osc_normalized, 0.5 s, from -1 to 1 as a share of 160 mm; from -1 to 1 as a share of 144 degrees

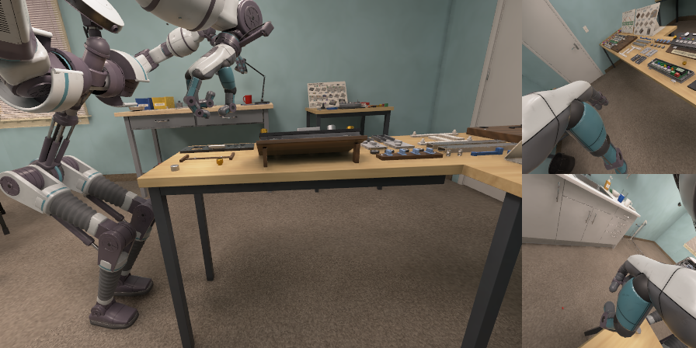R 662 -300 927, 0 0 -100, -70 -71 0, 12, tips 24 35 133, 26 81 135, 8 55 93. L 521 573 1118, 0 -1 -100, -100 0 0, 119, tips 22 14 152, 30 -130 154, 6 -130 154. Base. Camera 833 -868 969, -11 94 -31, 99 10 -5

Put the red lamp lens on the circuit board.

[0.000, 0.000, 0.000, 0.000, 0.000, 0.000, 0.80, 0.000, 0.000, 0.000, 0.000, 0.000, 0.000, 0.000, 0.000, 0.000, 0.000, 0.000, 0.000, 0.000, 0.000, 0.000, -1.00, 0.000, 0.000, 0.000, 0.000, 0.000, 0.000, 0.000, 0.000, 0.000, -0.097, -0.423, 0.029]
